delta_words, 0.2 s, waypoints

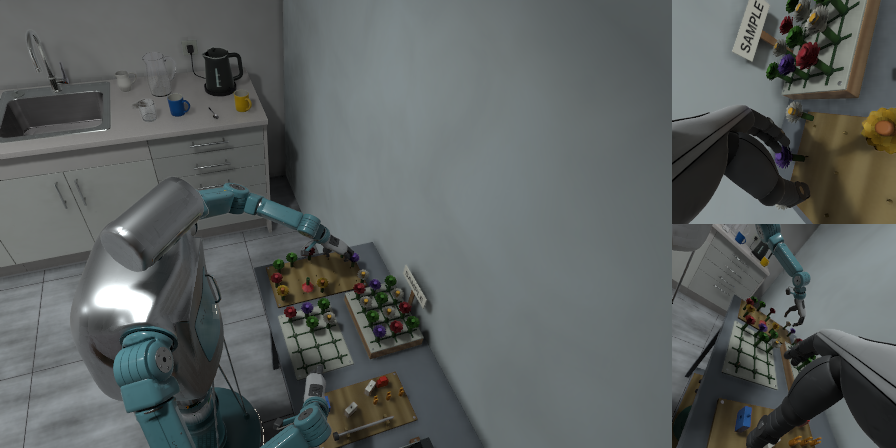R 16 1231 567, 3 97 26, 10 -26 96, 96, tips 15 -12 123, 21 106 124, 4 106 125. L 88 1318 1152, 5 95 32, -99 -1 17, 55, tips 15 -12 124, 21 -82 126, 4 -82 125. Base. Camera 1424, 5 70 71, 100 -6 0

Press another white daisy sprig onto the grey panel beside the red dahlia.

R right 0t500500500i500500500 L right 15 down 1 away 47 tipaway 1 ccw 4 tipright 1 open 1t500500500i500500500m500500500 B500500500
